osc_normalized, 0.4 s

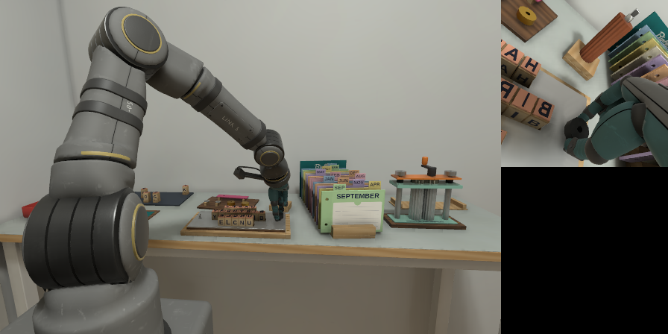R 478 -199 36, 0 1 -100, 95 -32 -1, 10, tips 11 23 104, 12 56 105, 6 37 55. Base. Camera -205 -217 292, 97 13 -18, 13 -99 -2

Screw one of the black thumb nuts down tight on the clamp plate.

[0.002, 0.002, 0.002, -0.008, 0.001, -0.042, 1.00, 0.005, -0.015, 0.004, 0.000, 0.012, 0.006, 0.000, 0.006, -0.006, 0.000, 0.000, 0.000]
